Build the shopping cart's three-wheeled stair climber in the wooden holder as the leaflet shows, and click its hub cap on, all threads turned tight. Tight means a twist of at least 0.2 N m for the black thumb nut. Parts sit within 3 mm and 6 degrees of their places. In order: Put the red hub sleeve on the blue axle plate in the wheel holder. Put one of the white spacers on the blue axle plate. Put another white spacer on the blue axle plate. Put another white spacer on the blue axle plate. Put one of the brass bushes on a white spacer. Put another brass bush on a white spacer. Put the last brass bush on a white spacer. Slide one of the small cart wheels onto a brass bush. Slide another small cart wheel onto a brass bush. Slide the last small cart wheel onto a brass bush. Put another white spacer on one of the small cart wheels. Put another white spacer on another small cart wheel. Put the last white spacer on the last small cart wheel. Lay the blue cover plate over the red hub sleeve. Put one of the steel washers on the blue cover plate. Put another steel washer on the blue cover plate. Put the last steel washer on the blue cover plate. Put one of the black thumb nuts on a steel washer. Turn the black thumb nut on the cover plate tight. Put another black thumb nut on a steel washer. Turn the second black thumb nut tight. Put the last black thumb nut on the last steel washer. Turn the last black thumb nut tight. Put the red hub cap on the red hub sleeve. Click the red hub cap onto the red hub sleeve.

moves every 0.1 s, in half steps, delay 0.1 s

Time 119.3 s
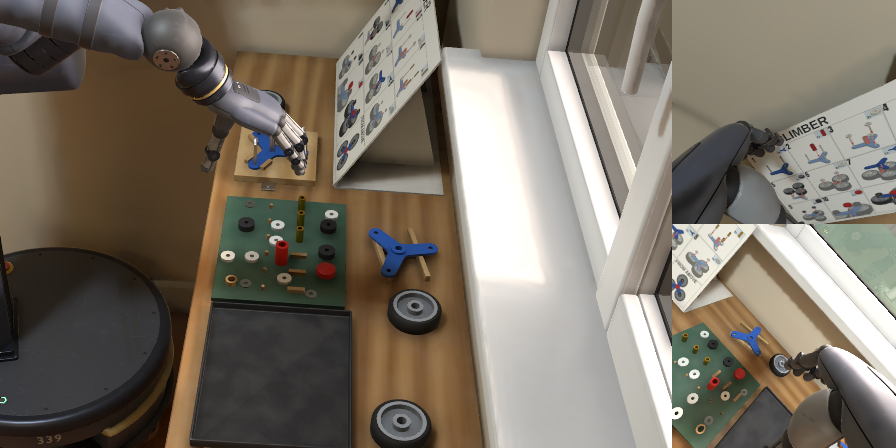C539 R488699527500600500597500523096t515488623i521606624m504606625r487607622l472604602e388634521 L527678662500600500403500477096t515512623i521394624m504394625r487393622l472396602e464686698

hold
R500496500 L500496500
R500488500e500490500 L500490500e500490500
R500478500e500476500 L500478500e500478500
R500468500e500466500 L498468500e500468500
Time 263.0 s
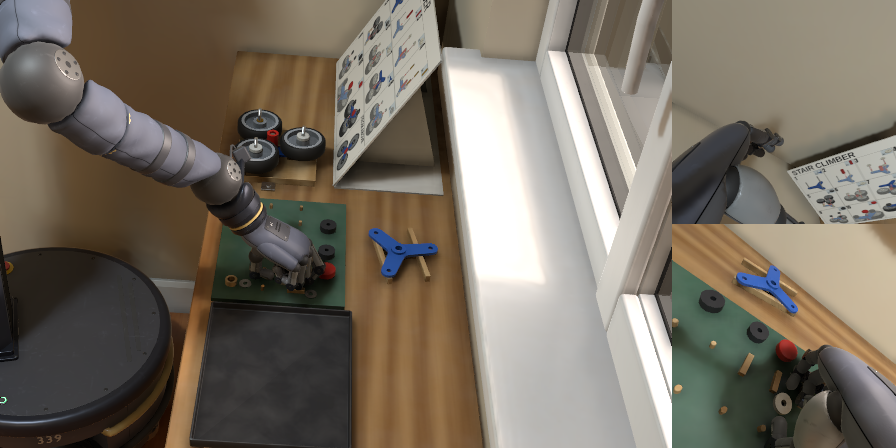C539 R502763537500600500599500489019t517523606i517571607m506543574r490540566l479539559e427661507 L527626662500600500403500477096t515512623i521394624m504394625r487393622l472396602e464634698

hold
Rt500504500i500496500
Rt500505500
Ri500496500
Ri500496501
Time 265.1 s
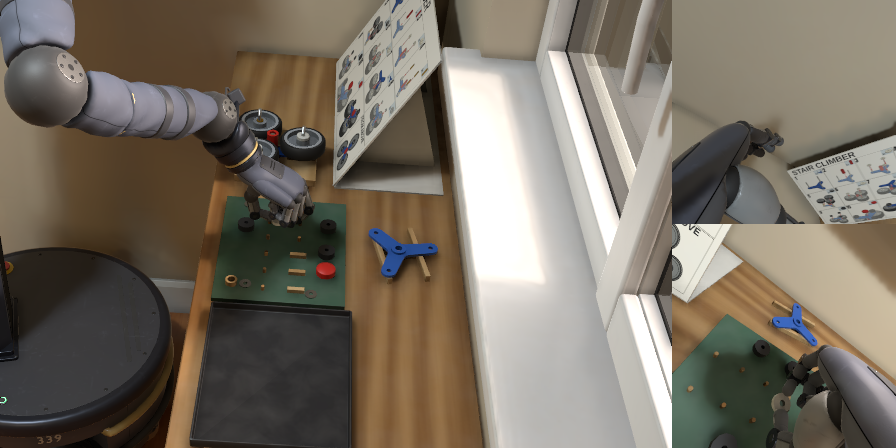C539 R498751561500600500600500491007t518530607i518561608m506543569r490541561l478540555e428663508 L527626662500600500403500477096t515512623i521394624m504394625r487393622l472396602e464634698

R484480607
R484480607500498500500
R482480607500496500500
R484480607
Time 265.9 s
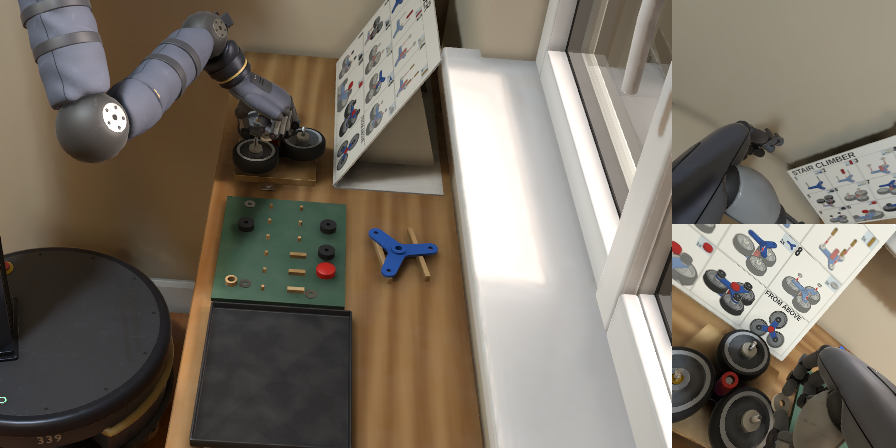C539 R491743607500600500600500496007t518530607i518561608m506543569r490541561l478540555e435692531 L527626662500600500403500477096t515512623i521394624m504394625r487393622l472396602e464634698

R484488605500498500500
R486490591502496500500e523534578
R489492568e518520560
R495496537
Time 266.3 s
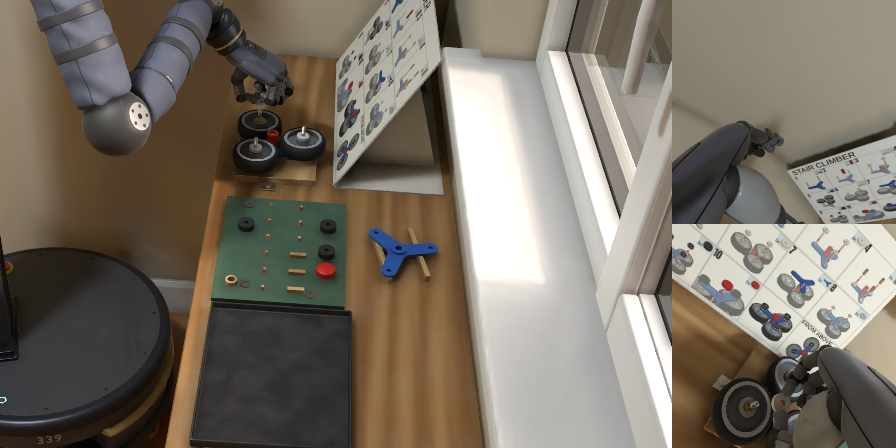C539 R488741628500600500600500498007t518530607i518561608m506543569r490541561l478540555e440703550 L527626663500600500403500477096t515512623i521394624m504394625r487393622l472396602e464634698

R498498512
hold
hold
hold
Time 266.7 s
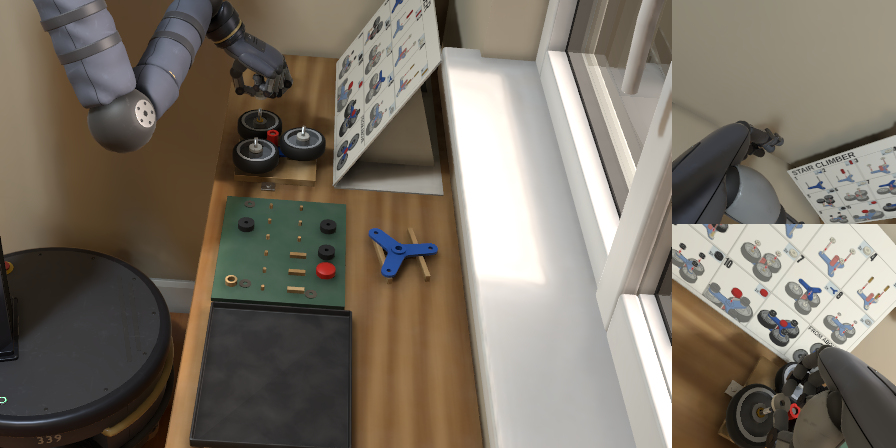C539 R488740631500600500600500498007t518530607i518561608m506543569r490541561l478540555e441704554 L527626662500600500403500477096t515512623i521394624m504394625r487393622l472396602e464634698

hold
R500518498499500508500
R500532498500500512500
R500530498499500510500
R500524498
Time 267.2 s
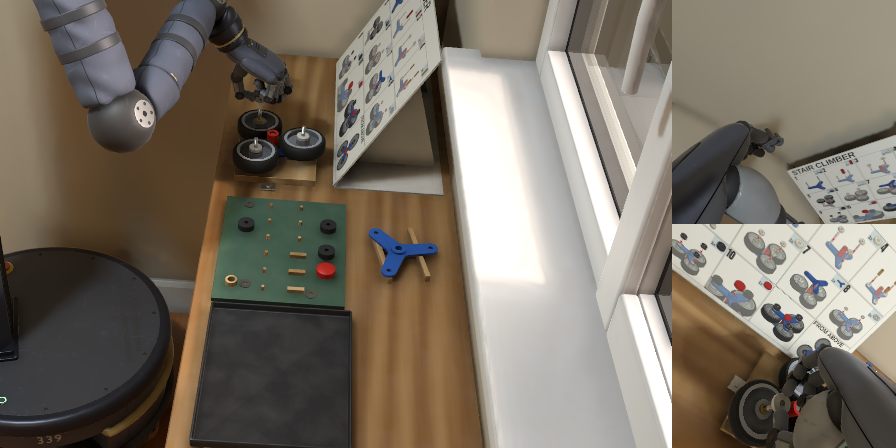C539 R488744631495600500600505498007t518530607i518561608m506543569r490541561l478540555e440704554 L527626662500600500403500477096t515512623i521394624m504394625r487393622l472396602e464634698

R500524500
R500524500
R500524500
R500522500
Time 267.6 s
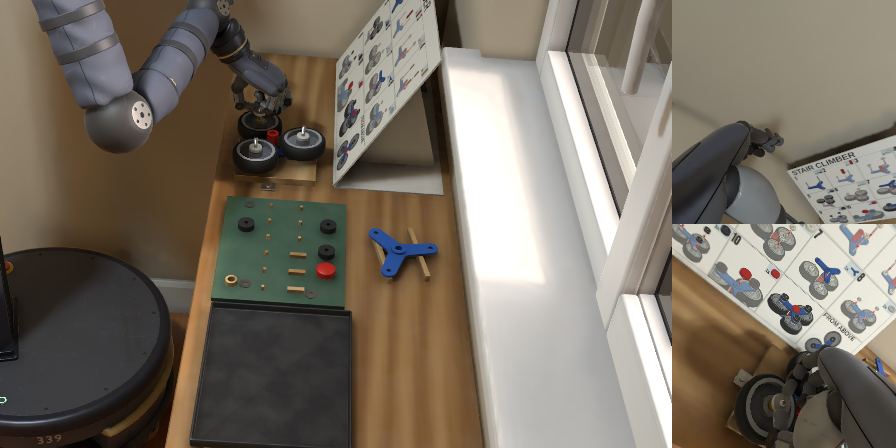C539 R488749631493600500600507498007t518530607i518561608m506543569r490541561l478540555e439705555 L527626662500600500403500477096t515512623i521394624m504394625r487393622l472396602e464634698

hold
hold
R500500500
hold
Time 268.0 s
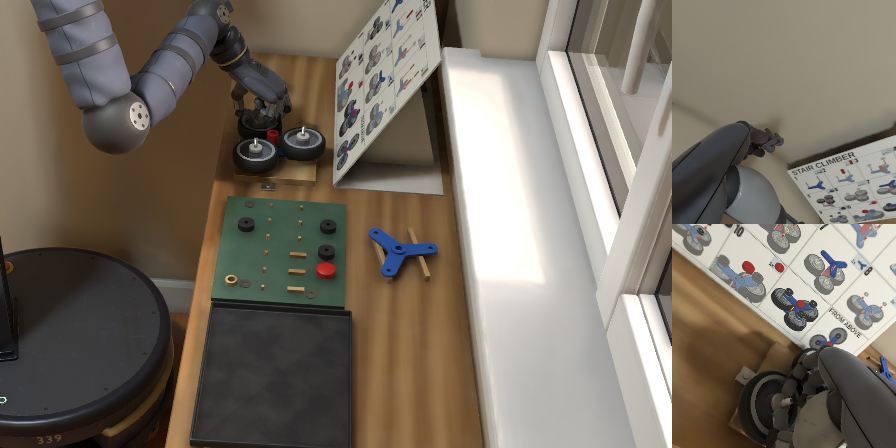C539 R488752631493600500600506498007t518530607i518561608m506543569r490541561l478540555e438705555 L527626662500600500403500477096t515512623i521394624m504394625r487393622l472396602e464634698

Ri500498499m500500499
Rt500501500i500499500
Rt500499500i500501500m500500501
Rt500497500i500502500m500500501
Rt500496500i500504500
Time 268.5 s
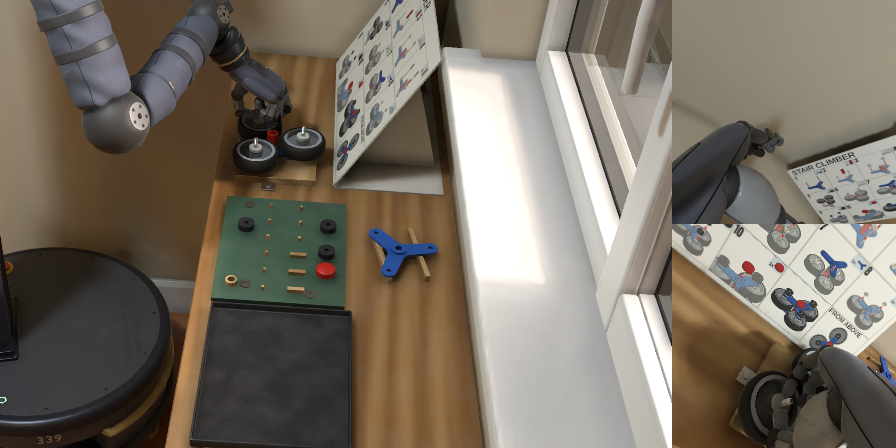C539 R488752631494600500600506498007t518530607i518561608m506543569r490541561l478540555e438705555 L527626662500600500403500477096t515512623i521394624m504394625r487393622l472396602e464634698

Rt499493501i499508500m500500501r500500501l500500501
Rt499497500m500500503r500500502l500500502
Rm500500504r500499503
R498496500r500499503l500500502
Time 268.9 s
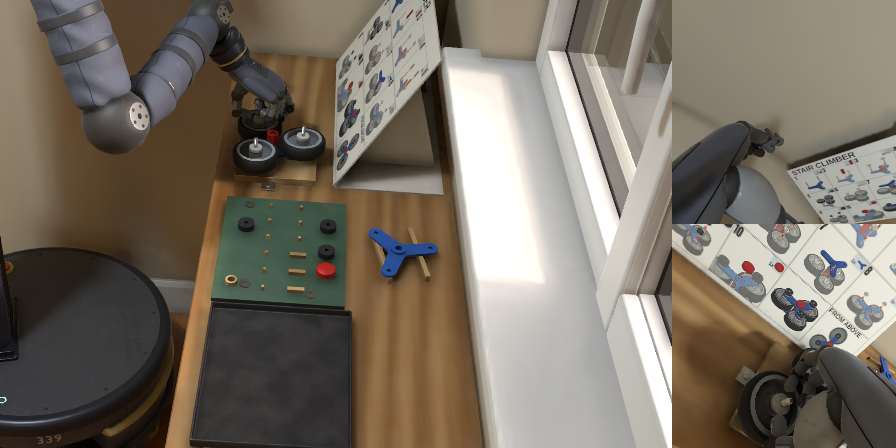C539 R488752631493600500600507498017t517524607i518569608m506543571r490541562l478540556e438705555 L527626662500600500403500477096t515512623i521394624m504394625r487393622l472396602e464634698

R498482500t500500499r500500502
R500468500m500500501r500500502
R502474500i500499499l501499502
hold
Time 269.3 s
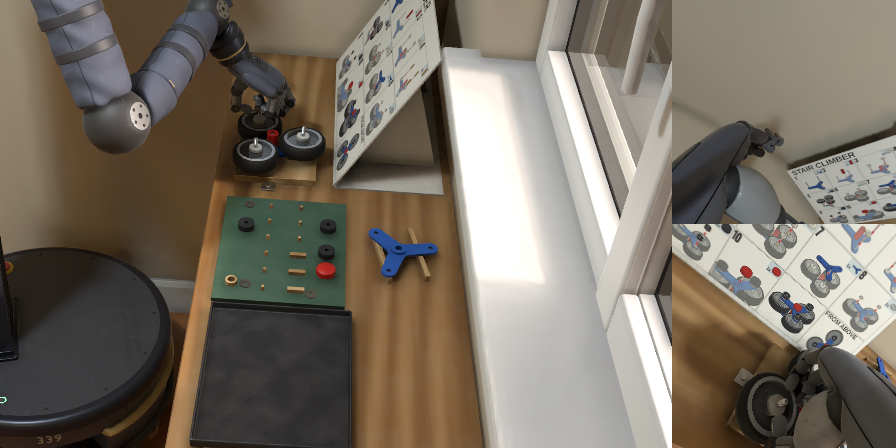C539 R487749631493600500600506498017t517524606i517570608m506543574r490540565l478540558e439705554 L527626662500600500403500477096t515512623i521394624m504394625r487393622l472396602e464634698

hold
hold
Rt500499501i499501502
Rt501494509i498508511
Rt502482517i497522517
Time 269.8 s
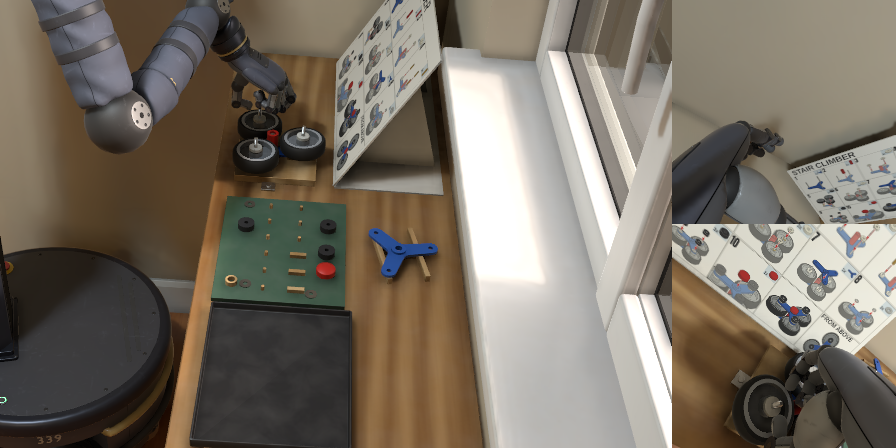C539 R488747631493600500600506498018t517524607i517570609m506543574r490540566l479539560e439705555 L527626662500600500403500477096t515512623i521394624m504394625r487393622l472396602e464634698

Rt499471515i499529513
Rt497471507i500522505
Rt498482500i501513499
Rt498492499
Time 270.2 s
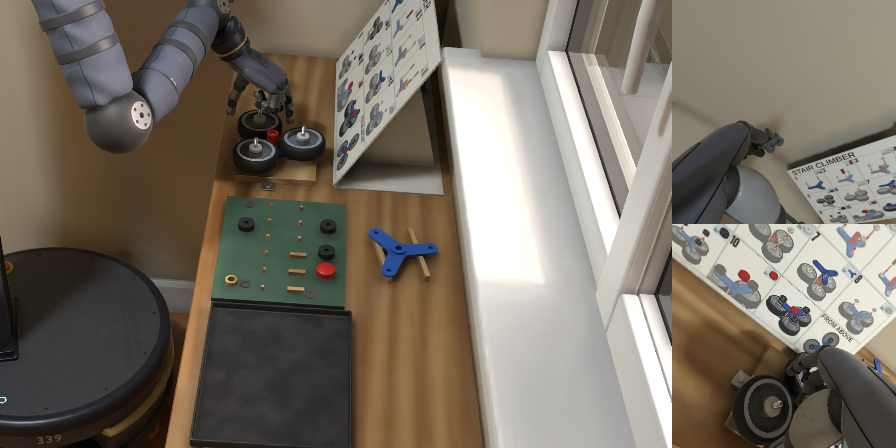C539 R488747631493600500600507498065t516492624i515602625m506543574r490540566l479539560e439705555 L527626662500600500403500477096t515512623i521394624m504394625r487393622l472396602e464634698

hold
hold
R507482491500502500500t500506502i500498501e511492492
R514466482500506498500t500512503i500493502m500500499r500500499l500500499e514488486
R519466475502508498500t500504501i500498501m500501500r499500500l500499500
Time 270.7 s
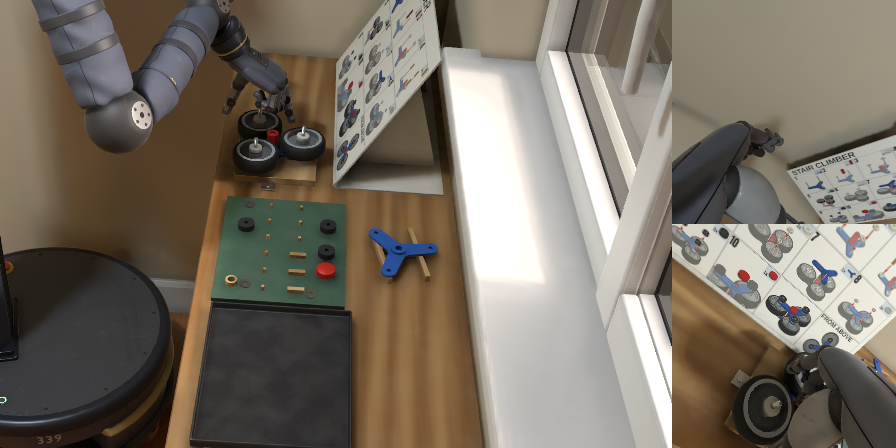C539 R488746630493600500600507497069t515489623i515602625m506543574r490540566l479539560e440704554 L527626662500600500403500477096t515512623i521394624m504394625r487393622l472396602e464634698

R519474475500508498500t500507501i500495501r500500499l500500499
R521480473500510498500t500511502i500489502m500500497r500500497l500500498
R524486468500512498500t500516502i500485502l501500497
R525494464502512498500t500493499i500509498m500500501r500500501l500500501
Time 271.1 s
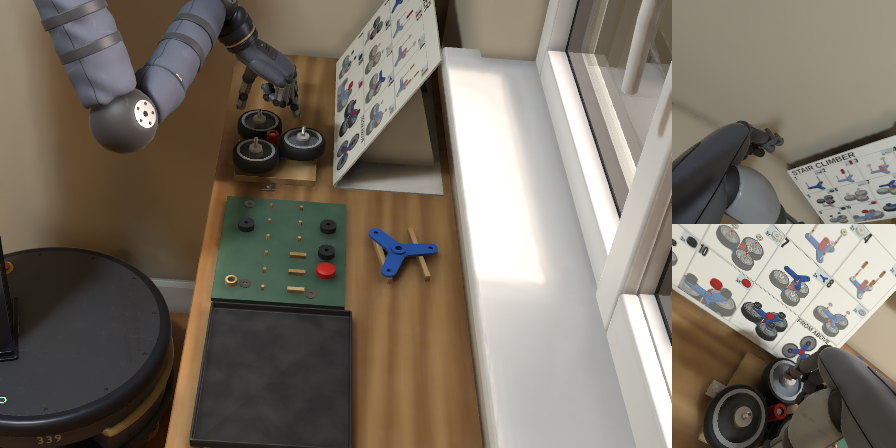C539 R492740625495600501599505491052t515500626i515591628m506544573r490540565l479539558e442702551 L527626662500600500403500477096t515512623i521394624m504394625r487393622l472396602e464634698

R531500459502514498500
R543506444502520498500
R555510428501524496500
R560512419501526494500e499480466
